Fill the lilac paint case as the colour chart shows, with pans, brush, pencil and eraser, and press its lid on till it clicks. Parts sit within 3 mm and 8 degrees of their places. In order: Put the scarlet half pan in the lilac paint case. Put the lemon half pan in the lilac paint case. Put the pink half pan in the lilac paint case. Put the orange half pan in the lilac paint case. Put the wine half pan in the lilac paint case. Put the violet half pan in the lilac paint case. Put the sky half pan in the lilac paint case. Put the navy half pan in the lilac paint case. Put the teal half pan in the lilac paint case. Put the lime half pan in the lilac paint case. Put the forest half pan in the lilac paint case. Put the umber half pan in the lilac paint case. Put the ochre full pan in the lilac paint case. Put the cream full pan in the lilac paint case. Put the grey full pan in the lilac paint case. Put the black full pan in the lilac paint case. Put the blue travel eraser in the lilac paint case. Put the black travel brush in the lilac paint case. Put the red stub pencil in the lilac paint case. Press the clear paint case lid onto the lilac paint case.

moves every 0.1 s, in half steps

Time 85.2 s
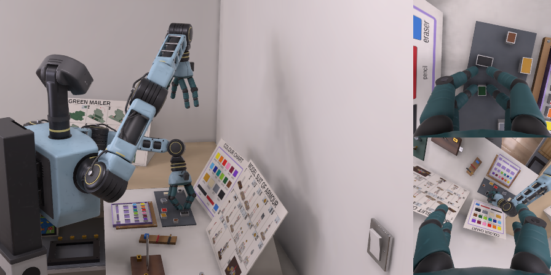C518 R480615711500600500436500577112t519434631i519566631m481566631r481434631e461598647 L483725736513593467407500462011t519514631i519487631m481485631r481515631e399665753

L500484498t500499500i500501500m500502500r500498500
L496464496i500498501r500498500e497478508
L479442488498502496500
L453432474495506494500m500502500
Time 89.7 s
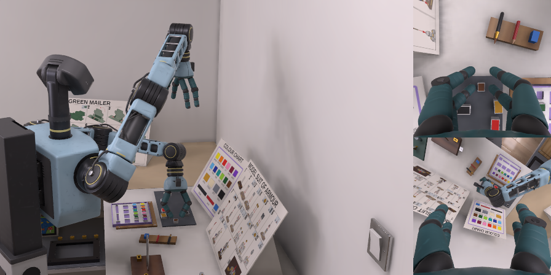C518 R481616711500600500436500577112t519434631i519566631m481566631r481434631e461598647 L479720708506593464402499481023t519520631i519481631m481480631r481520631e402665751

hold
hold
hold
hold
hold
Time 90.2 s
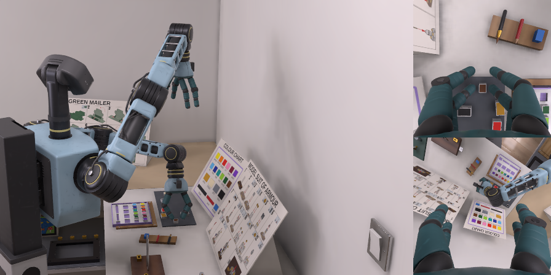C518 R481616711500600500436500577112t519434631i519566631m481566631r481434631e461598647 L479721708507593465402500481023t519520631i519481631m481480631r481520631e403665750

hold
hold
L498498500
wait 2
L496510500
L496522498
L496526498
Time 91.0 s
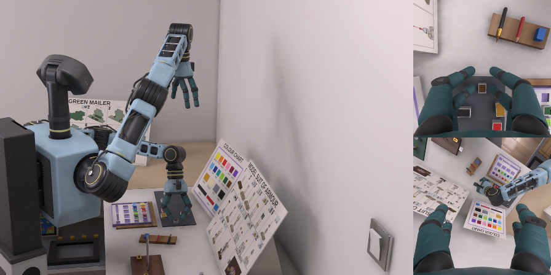C518 R481616711500600500436500577112t519434631i519566631m481566631r481434631e461598647 L479723708507593465402500481023t519520631i519481631m481480631r481520631e402666750

L496524498500500498500t500495500i500505500m500505500r500495500
L498516498
Lt500495500i500505500m500505500
Lt500498499i500503499m500504499r500497499
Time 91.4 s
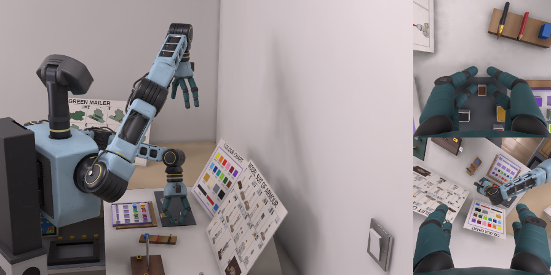C518 R481616711500600500436500577112t519434631i519566631m481566631r481434631e461598647 L479725708507593465402500481014t519515631i519485631m481484631r481516631e402667750

Lt500495498i500508497m500509497r500492497
Lt500492497i500513495m500514495r500487495
Lt500492497i500513495m500516494r500486495
hold
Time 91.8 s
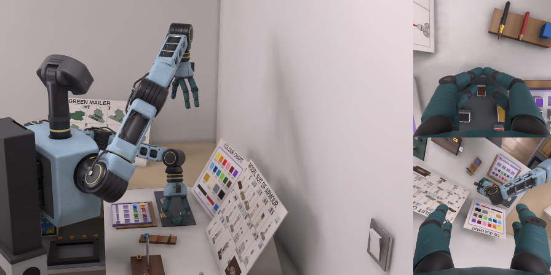C518 R481616711500600500436500577112t519434631i519566631m481566631r481434631e461598647 L479725708508593465402501481000t519508628i519495627m481485631r481513630e402667750

L496496498t500505502i500491503m500501500r500501501
L496480498t500505503i500491504e506486501
L492458499m500502500r500501501e499476508
L472440499496500498500t500502501
